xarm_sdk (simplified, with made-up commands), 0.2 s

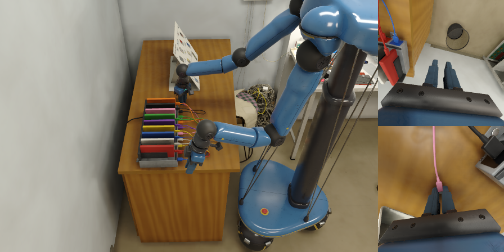R 633 -199 763, 5 -5 -100, 59 81 -1, 11. L 481 408 909, 28 8 -96, -27 96 0, 18. Base. Camera 322 1218 1915, 14 -72 -68, -98 -18 -1
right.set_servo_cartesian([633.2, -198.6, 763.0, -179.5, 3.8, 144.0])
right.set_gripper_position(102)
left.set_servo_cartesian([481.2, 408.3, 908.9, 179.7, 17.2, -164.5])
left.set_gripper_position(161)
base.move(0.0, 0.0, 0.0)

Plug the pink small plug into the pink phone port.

right.set_servo_cartesian([631.5, -197.5, 769.7, -179.5, 3.9, 144.0])
right.set_gripper_position(0)
left.set_servo_cartesian([481.4, 408.3, 909.0, 179.7, 17.2, -164.5])
